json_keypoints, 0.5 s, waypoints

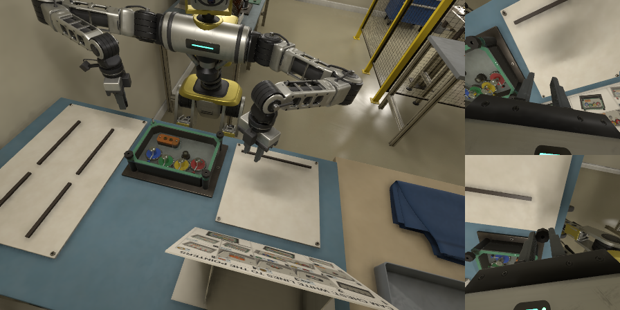R 270 -253 117, 0 -1 -100, -95 -32 0, 25. L 414 234 154, 0 0 -100, 59 81 0, 33. Base. Camera 873 196 692, -63 -3 -77, -17 98 11
{"right": {"points": [270.3, -251.9, 237.3, 291.3, -245.4, 117.2, 248.7, -260.1, 117.4]}, "left": {"points": [413.4, 233.6, 274.3, 429.1, 255.4, 154.4, 398.0, 212.4, 154.2]}, "base": [0.0, 0.0, 0.000]}

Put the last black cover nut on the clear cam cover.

{"right": {"points": [273.0, -202.9, 237.3, 276.5, -184.8, 117.2, 270.0, -221.5, 117.3]}, "left": {"points": [446.5, 161.4, 274.3, 432.6, 186.3, 154.3, 460.6, 136.6, 154.3]}, "base": [-0.4, 0.0, 0.000]}
